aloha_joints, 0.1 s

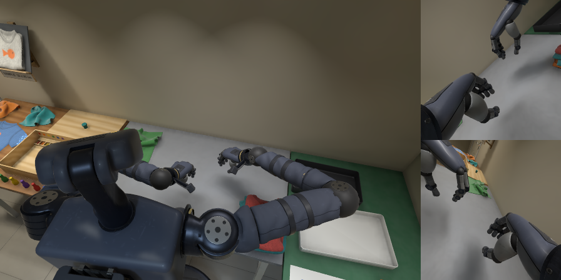R joints 102 71 -122 116 97 -23 -10, 482 -216 163, 6 18 -98, 66 73 17, 31, tips 15 23 124, 21 70 125, 4 70 125, -13 70 122, -27 72 109. L joints 67 14 -91 127 21 -98 87, 398 -68 163, 16 -6 -98, -93 31 -17, 31, tips 15 -24 124, 21 -70 125, 4 -70 125, -13 -71 122, -28 -72 109. Torso joints 708. Base. Camera -175 -247 1020, 69 10 -72, 13 -99 -2
[1.173, 0.238, -1.590, 2.212, 0.363, -1.705, 1.512, 0.32, 0.015, -0.024, 0.124, 0.021, -0.070, 0.125, 0.004, -0.070, 0.125, -0.013, -0.071, 0.122, -0.028, -0.072, 0.109, 1.785, 1.232, -2.133, 2.032, 1.690, -0.406, -0.183, 0.33, 0.015, 0.023, 0.124, 0.021, 0.070, 0.125, 0.004, 0.070, 0.125, -0.013, 0.070, 0.122, -0.027, 0.072, 0.109, 0.708, 0.000, 0.000, 0.000]

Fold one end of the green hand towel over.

[1.173, 0.236, -1.591, 2.211, 0.363, -1.707, 1.512, 0.32, 0.015, -0.024, 0.124, 0.021, -0.070, 0.125, 0.004, -0.069, 0.125, -0.013, -0.071, 0.122, -0.028, -0.072, 0.109, 1.785, 1.234, -2.133, 2.033, 1.690, -0.405, -0.184, 0.33, 0.015, 0.023, 0.124, 0.021, 0.070, 0.125, 0.004, 0.070, 0.125, -0.013, 0.070, 0.122, -0.027, 0.072, 0.109, 0.708, 0.010, 0.000, 0.099]
